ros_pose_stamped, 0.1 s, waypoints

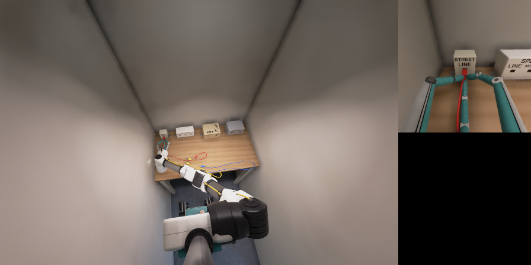R 686 218 41, 93 0 -38, -19 -86 -46, 6, tips 0 -8 199, 10 6 199, -7 4 199. Base. Camera 41 -10 1226, 50 -7 -86, -14 -99 0
pose: {position: {x: 0.6861, y: 0.2180, z: 0.0410}, orientation: {x: -0.801, y: 0.216, z: -0.539, w: 0.145}}
gripper: {position: 0.0056}
thumb: {thumb_x: 0.0000, thumb_y: -0.0081, thumb_z: 0.1988}
index: {index_x: 0.0097, index_y: 0.0056, index_z: 0.1995}
middle: {middle_x: -0.0071, middle_y: 0.0042, middle_z: 0.1986}
base: {forward: 0.0000, left: 0.0000, turn_left: 0.000}

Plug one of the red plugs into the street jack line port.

pose: {position: {x: 0.6977, y: 0.2144, z: 0.0410}, orientation: {x: -0.802, y: 0.218, z: -0.535, w: 0.151}}
gripper: {position: 0.0000}
thumb: {thumb_x: 0.0000, thumb_y: -0.0045, thumb_z: 0.1976}
index: {index_x: 0.0033, index_y: 0.0017, index_z: 0.1973}
middle: {middle_x: -0.0032, middle_y: 0.0014, middle_z: 0.1973}
base: {forward: 0.0000, left: -0.0010, turn_left: 0.000}
